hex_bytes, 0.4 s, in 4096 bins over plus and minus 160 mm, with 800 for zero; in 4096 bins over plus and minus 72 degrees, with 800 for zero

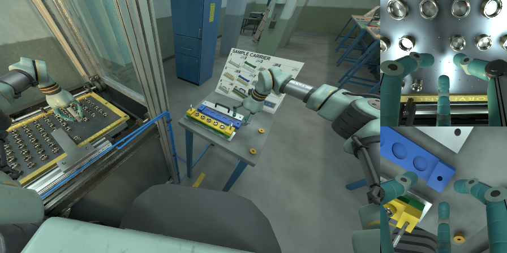R 280 471 485, -11 99 8, 79 14 -59, 48, tips 0 -47 147, 21 12 146, -21 13 146. L -573 443 469, 1 100 -1, 13 1 99, 32, tips 0 24 147, 20 -12 146, -21 -12 147. Base. Head 8 47. Camera 533, 0 74 68, 100 0 0

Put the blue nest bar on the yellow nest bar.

7F58047FD800800800A9780080080080080080080080080096765B8557FE8037EFC72800800800800800800800800800800800800800800
